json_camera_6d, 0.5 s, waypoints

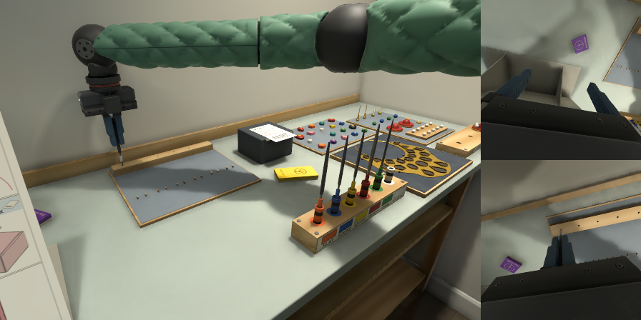R -299 -49 670, 1 89 45, 81 -26 52, 6. L -427 -47 351, 1 90 44, 81 -26 52, 110. Base. Camera 349, -1 -90 -45
{"right": {"position": [-0.299, -0.049, 0.670], "rotation": [-0.581, -0.360, 0.730, 0.814, -0.264, 0.517], "gripper": 0.006}, "left": {"position": [-0.427, -0.047, 0.351], "rotation": [-0.584, -0.357, 0.730, 0.812, -0.264, 0.521], "gripper": 0.110}, "base": [0.000, 0.000, 0.000]}

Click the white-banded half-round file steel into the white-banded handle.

{"right": {"position": [-0.152, -0.072, 0.626], "rotation": [-0.581, -0.361, 0.729, 0.814, -0.264, 0.518], "gripper": 0.000}, "left": {"position": [-0.426, -0.047, 0.351], "rotation": [-0.584, -0.358, 0.729, 0.812, -0.263, 0.521], "gripper": 0.110}, "base": [0.000, 0.000, 0.000]}
